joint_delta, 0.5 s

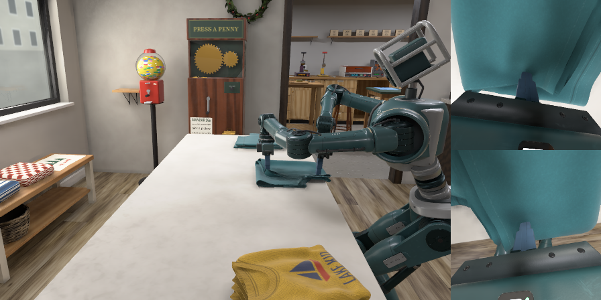R joints 104 9 -106 111 -84 69 76, 331 42 817, 3 6 -100, 41 -91 -4, 0. L joints 82 24 -79 76 -98 99 -105, 530 126 822, -6 3 -100, -41 91 5, 0. Torso joints 267. Base. Camera 36 1426 1296, 46 -85 -27, -88 -48 0

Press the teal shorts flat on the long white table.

R496494501497499497504520 L498510500510500500501519 B500500500
